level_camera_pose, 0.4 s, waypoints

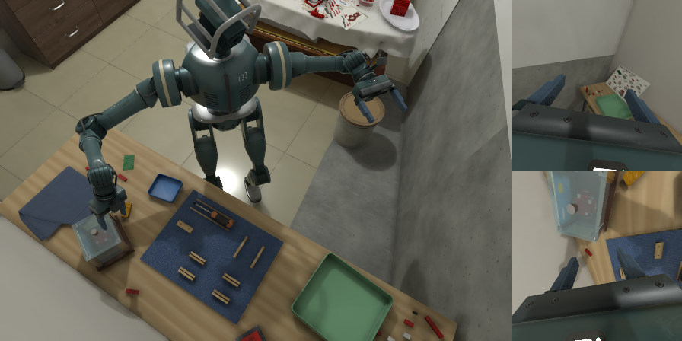R -486 1066 393, -10 94 -31, 54 32 78, 70. L 414 785 639, 38 13 -91, -92 -1 -39, 110. Base. Camera 1308, 1 88 48, 100 -1 0
R378767348490594469554532578070 L603696410538513409408499461110 B500500500

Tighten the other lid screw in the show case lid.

done
